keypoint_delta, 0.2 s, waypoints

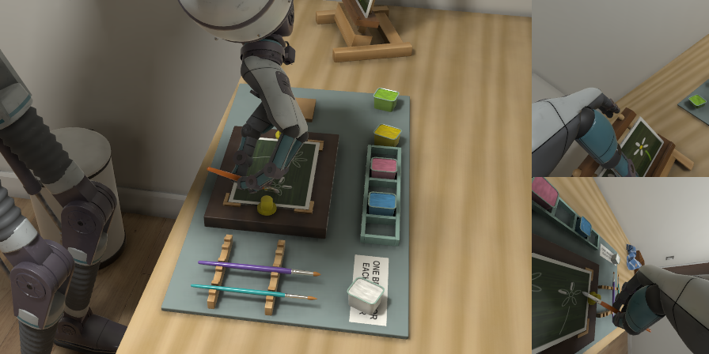R -33 674 842, -50 76 -41, 63 0 -77, 4, tips 21 44 153, 33 68 154, 9 69 154. L 233 559 1443, 0 100 0, -96 0 29, 119, tips 21 13 152, 30 -130 154, 6 -130 154. Camera 781, -1 63 78, 100 1 0

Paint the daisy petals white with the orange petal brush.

R500504499502500496497500503t501515495i498490496m499492496 L500500500
